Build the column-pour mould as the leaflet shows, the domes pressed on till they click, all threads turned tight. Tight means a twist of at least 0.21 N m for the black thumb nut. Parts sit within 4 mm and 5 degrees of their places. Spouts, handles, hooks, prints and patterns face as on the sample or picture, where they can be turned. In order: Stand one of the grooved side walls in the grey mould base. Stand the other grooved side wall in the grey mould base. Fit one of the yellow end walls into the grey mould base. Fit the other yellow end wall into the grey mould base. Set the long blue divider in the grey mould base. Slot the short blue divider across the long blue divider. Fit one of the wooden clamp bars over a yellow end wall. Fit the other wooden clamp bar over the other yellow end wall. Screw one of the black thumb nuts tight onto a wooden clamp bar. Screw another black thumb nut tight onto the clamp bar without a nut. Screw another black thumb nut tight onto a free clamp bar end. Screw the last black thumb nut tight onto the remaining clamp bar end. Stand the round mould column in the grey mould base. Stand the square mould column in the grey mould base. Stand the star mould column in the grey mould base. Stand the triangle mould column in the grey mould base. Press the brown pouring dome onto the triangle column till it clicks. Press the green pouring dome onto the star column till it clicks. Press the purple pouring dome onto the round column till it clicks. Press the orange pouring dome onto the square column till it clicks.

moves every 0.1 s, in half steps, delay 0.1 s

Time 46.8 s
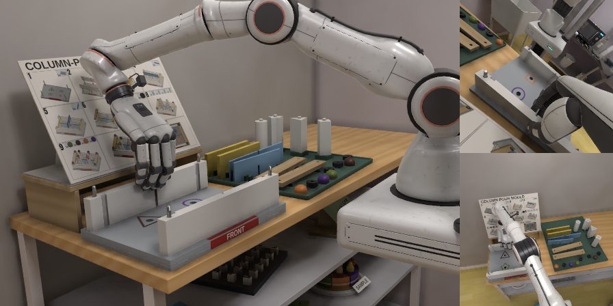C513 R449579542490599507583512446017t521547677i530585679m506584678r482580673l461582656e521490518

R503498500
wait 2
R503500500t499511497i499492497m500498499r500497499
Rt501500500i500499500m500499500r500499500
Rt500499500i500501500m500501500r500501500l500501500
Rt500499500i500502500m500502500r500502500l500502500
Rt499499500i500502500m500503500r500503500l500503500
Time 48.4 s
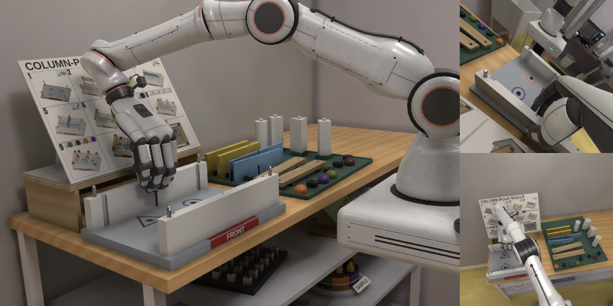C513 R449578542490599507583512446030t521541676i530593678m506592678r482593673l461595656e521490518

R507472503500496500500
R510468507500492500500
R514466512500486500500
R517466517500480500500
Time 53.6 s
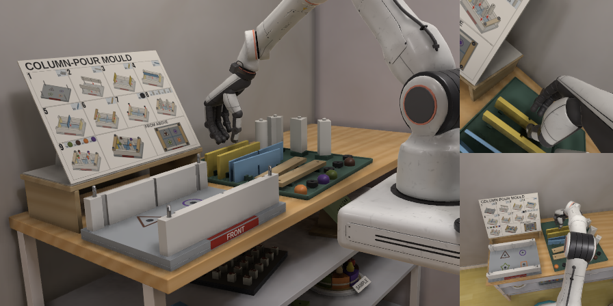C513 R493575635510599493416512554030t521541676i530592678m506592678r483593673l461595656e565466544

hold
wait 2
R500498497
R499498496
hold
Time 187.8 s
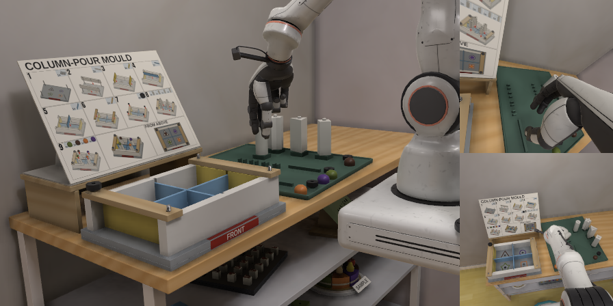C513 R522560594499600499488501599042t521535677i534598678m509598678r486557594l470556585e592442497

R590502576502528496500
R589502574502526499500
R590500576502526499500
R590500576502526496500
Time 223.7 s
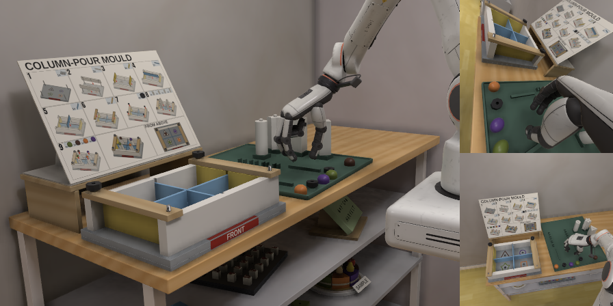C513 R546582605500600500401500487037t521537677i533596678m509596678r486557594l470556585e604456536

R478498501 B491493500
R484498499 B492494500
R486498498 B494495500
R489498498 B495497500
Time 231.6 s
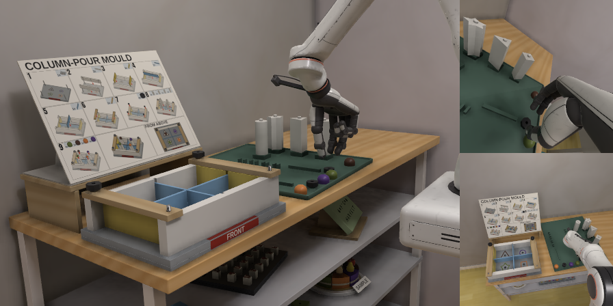C513 R565583611500600500575500566037t521537677i533596678m509596678r486557594l470556585e596453524

R502522499500528500500
R502514499500520500500
R502508499500512500500
R503502498
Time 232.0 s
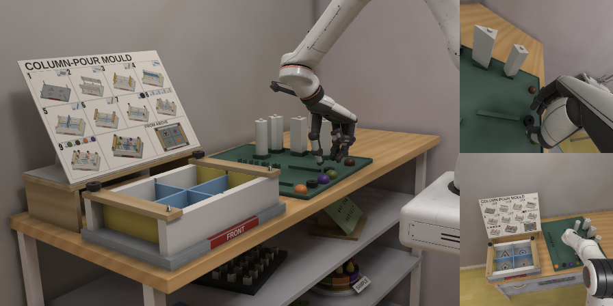C513 R565587611500600500585500553037t521537677i533596678m509596678r486557594l470556585e592457528

hold
hold
hold
R503504498
R504510495
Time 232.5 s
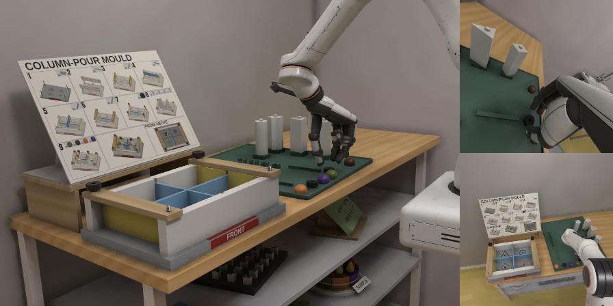C513 R565587611500600500585500553037t521537677i533596678m509596678r486557594l470556585e592457528

R505516494500502500500
R504520495
R503522498
R502520499
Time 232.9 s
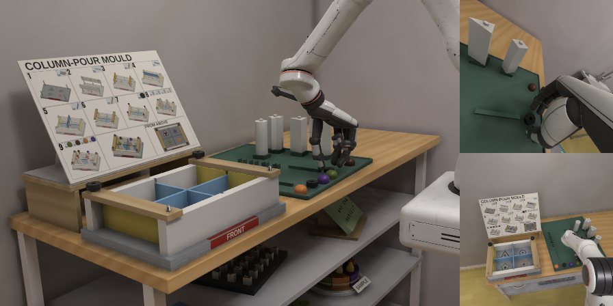C513 R566591610500600500585500552037t521537677i533596678m509596678r486557594l470556585e591458530

R502514499
R502508499
R502504499
hold
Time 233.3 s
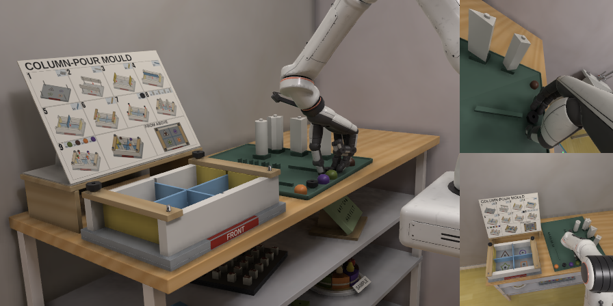C513 R566594610500600500585500552037t521537677i533596678m509596678r486557594l470556585e590459531

hold
Rt500506500i500496500m500495500
hold
Ri500496500m500495500
Rt501507500i500496501m500495500
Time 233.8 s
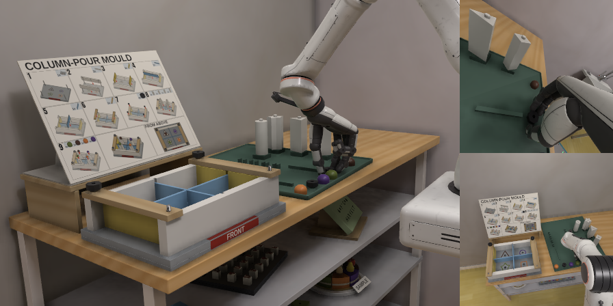C513 R565594610499600500585500552031t521539677i533592678m509591678r486557594l470556585e590459531

Ri500496500m500495500
Rt501508499i500495500m500495500
R504502499t501509499i500494500m500495500
Rt501505499i500499500m500495500
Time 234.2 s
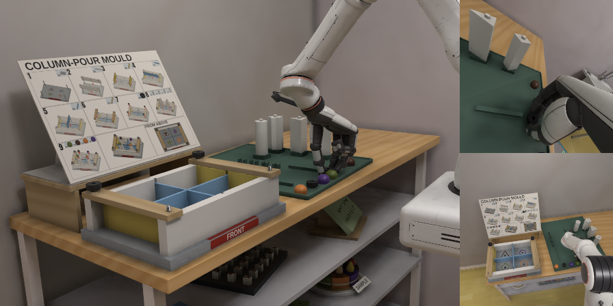C513 R565594610499600500585501552024t521541678i534588679m509585678r486557594l470556585e590459531

Rt500505499i500498500m500499500
Rt501515496i499494498m500496498r500500498l501500498
Rt502526492i498489496m499492495r500500496l501500496
Rt503532489i498486495m499488494r500500496
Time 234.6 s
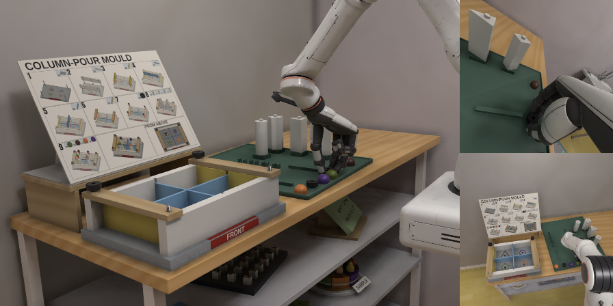C513 R566594610499600500585500552022t521543677i534587678m509584678r486557592l470556583e590459531

R503498498m499488494r500500496l501501496
R503490498i498485495r500500496l501501496
R500478497m500487495r500501496
R495468493500496500500t503529491r500501496l500501497
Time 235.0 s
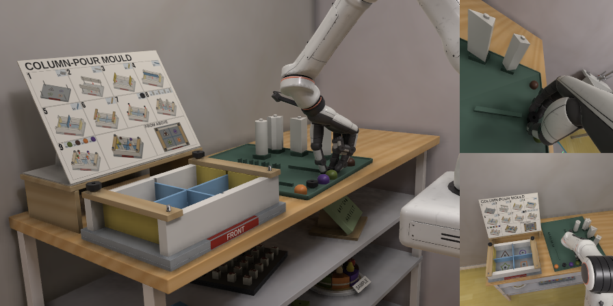C513 R566592610500600500585500552020t521544677i535587678m508584678r486557587l470557578e591458530

R491464484500490500500r500501496l500501497
R484460474500486500500
R477460465500480500500t504529490m499487494r499501496l500501497
R472462456500474500500
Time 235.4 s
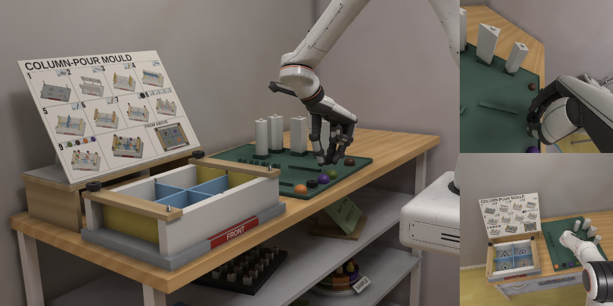C513 R562584605500600500579500561020t521544677i535587678m509584678r486558582l470558575e594453523

R465466447500468500500
R460472440500464500500i496485495r500502499l500501498
R458476437499462498500
R457478435498462501500
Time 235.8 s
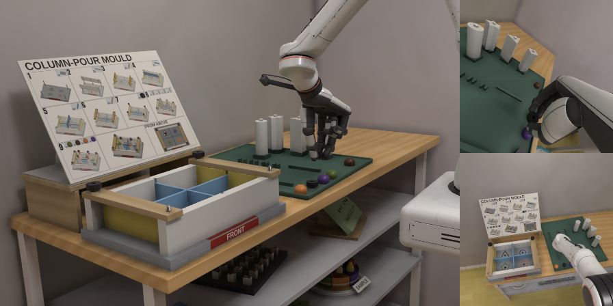C513 R553578593501600501561499579020t521544677i534587678m509584678r486559580l469559572e599448512

R455478436498462501500r499502499
R456478438498462501500
R456478438498460501500
R457476435498460501500
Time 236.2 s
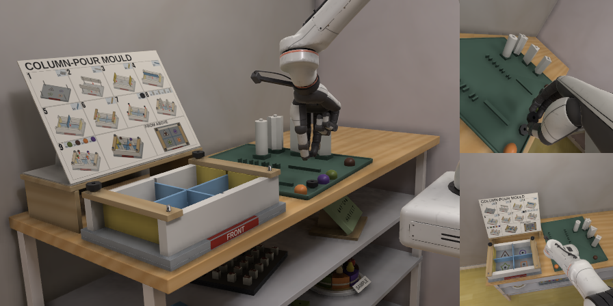C513 R544573579501600501535499594020t521544677i534587678m509584678r485561579l469559572e606445503

R457478435498462501500
R455478436498462501500
R456478438498462501500
R456478438497460502500
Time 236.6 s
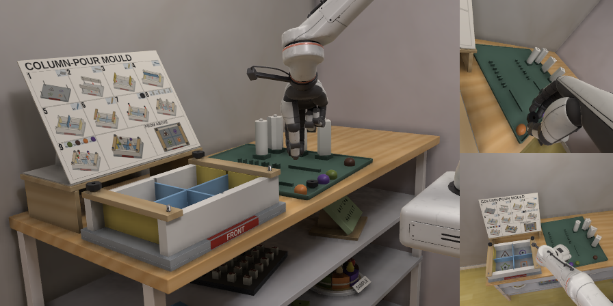C513 R534569565501600502507498600020t521544677i534587678m509584678r485561579l469559572e612443497

R455480436497460502500
R456482438498462501500
R456482438498462501500
R455484436497460500500
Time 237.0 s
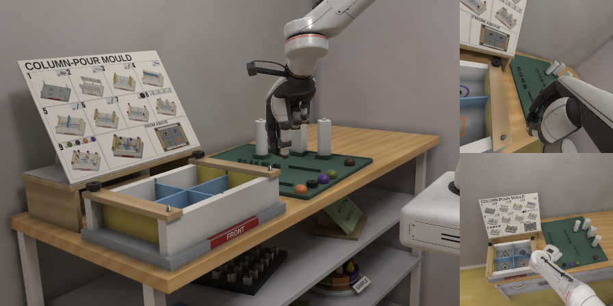C513 R524565551500600502478499597020t521544677i534587678m509584678r485561579l469559572e618442494

R456486438496460501500
R456488438497462502500
R456488438498462501500
R454488439498462501500
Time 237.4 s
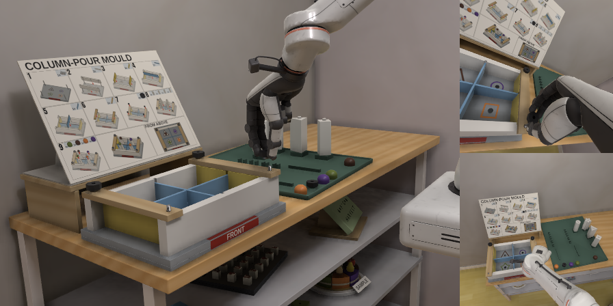C513 R514562537501600501450499587020t521544677i534587678m509584678r485561579l469559572e620442492

R454490439497462502500
R456492438497460502500
R457494440497462502500
R454496439498460501500
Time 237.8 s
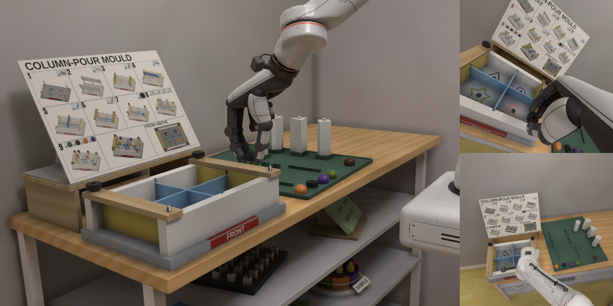C513 R504561524501600501427500569020t521544677i534587678m509584678r485561579l469559572e619442492

R454498439498462501500
R453500438497462502500
R454498439497462502500
R454500439497460502500
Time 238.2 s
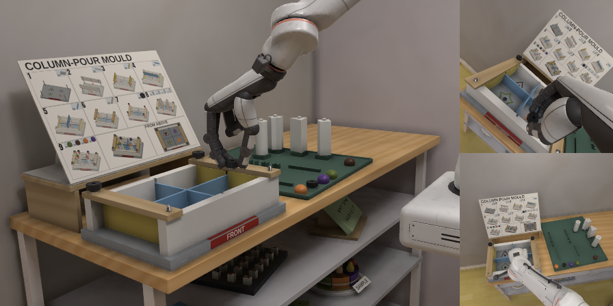C513 R495561510501600501411500545020t521544677i534587678m509584678r485561579l469559572e614443492

R454500439497460502500
R453500438498460501500
R453498438498462501500
R454500439497462502500
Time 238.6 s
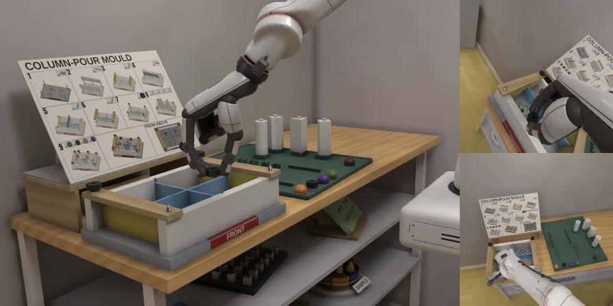C513 R485561497501600502402501517020t521544677i534587678m509584678r485561579l469559572e607444492

R454500439497460502500
R454500439497462502500
R458500441497464502500
R463502448497468502500
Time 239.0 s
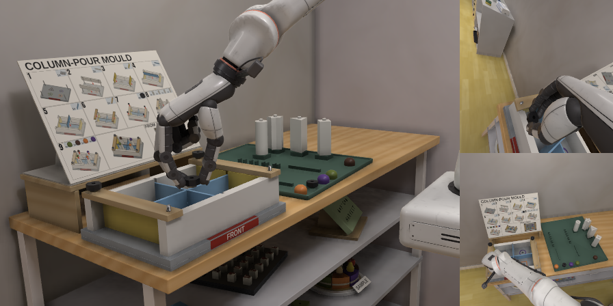C513 R475562483501600502401501489020t521544677i534587678m509584678r485561579l469559572e598446492

R469504456497472502500
R473504465496478501500
R481504477496486501500
R489502488497492502500
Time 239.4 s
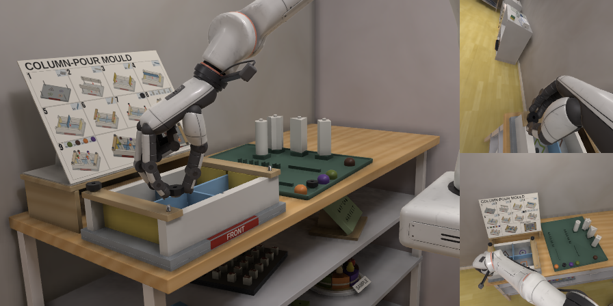C513 R469563475501600501404501472020t521544677i534587678m509584678r485561579l469559572e590449491

R497502495
Rt503528491i498483494
hold
hold
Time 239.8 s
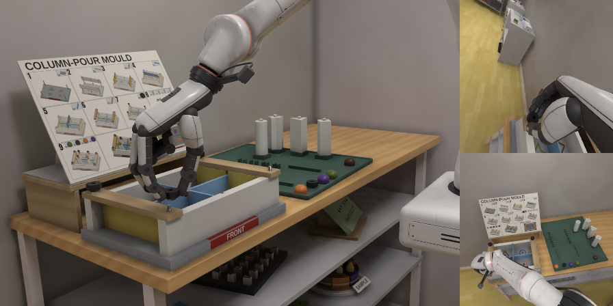C513 R468564474500600500404500471020t521544677i535587678m509584678r485561579l469559572e590449491

hold
R503498500
R504498502
hold
R504498502
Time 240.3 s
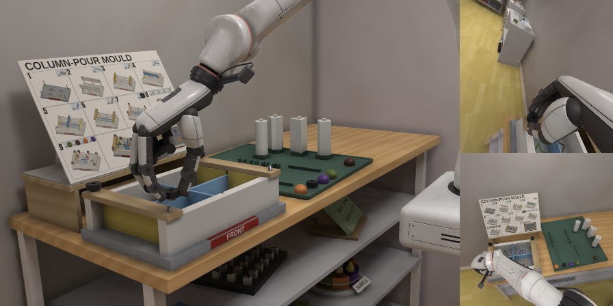C513 R469564475500600500404500471020t521544677i535587678m509584678r485561579l469559572e590449491

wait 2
R502500503
R501502504
R497506507500500503500
R496506508498500504500
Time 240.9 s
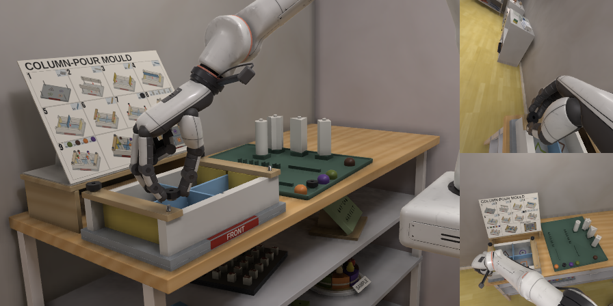C513 R468564475500600500404500471020t521544677i535587678m509584678r485561579l469559572e589449491

R497506507498500504500
R499504506
hold
hold
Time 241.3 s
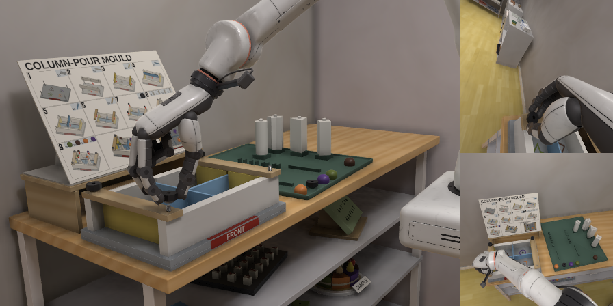C513 R467566476498600499404497471020t521544677i535587678m509584678r485561579l469559572e588450492

hold
R503500500
R502502499498500501500
R502506499
R503506500
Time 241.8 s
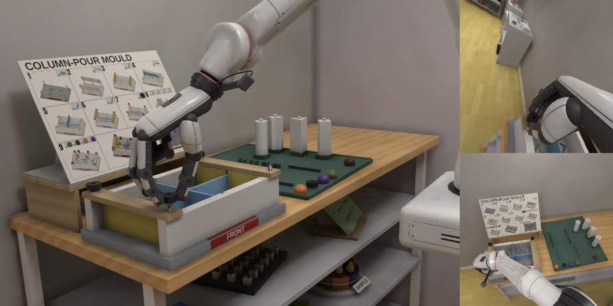C513 R467567476497600498404497471020t521544677i535587678m509584678r485561579l469559572e588450492

R504504502
R503502500
R503502500t504528491i496483494
hold
